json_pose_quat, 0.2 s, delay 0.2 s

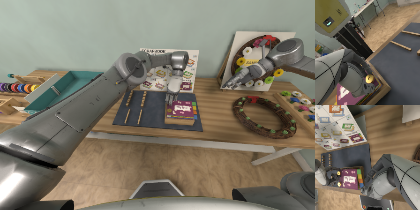R 545 -376 236, -38 86 -35, 57 -8 -82, 5, tips 16 35 135, 17 66 135, 7 47 80, -11 44 71. L 584 -107 103, 0 0 -100, 95 -31 0, 26, tips 15 -30 134, 26 -71 135, 6 -72 135, -11 -44 71. Base. Head -3 48. Camera 135 -9 566, 67 -3 -75, -5 -100 0
{"right": {"position": [0.545, -0.376, 0.236], "rotation": [0.570, -0.734, -0.368, -0.026], "gripper": 0.005, "thumb": [0.016, 0.035, 0.135], "index": [0.017, 0.066, 0.135], "middle": [0.007, 0.047, 0.080], "ring": [-0.011, 0.044, 0.071]}, "left": {"position": [0.584, -0.107, 0.103], "rotation": [0.001, -0.810, -0.586, -0.001], "gripper": 0.026, "thumb": [0.015, -0.030, 0.134], "index": [0.026, -0.071, 0.135], "middle": [0.006, -0.072, 0.135], "ring": [-0.011, -0.044, 0.071]}, "base": [0.000, 0.000, 0.000], "head": [-0.052, 0.837]}

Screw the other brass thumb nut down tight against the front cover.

{"right": {"position": [0.545, -0.375, 0.236]}, "left": {"position": [0.583, -0.105, 0.111], "rotation": [0.001, -0.553, -0.833, 0.000], "ring": [-0.011, -0.044, 0.070]}}
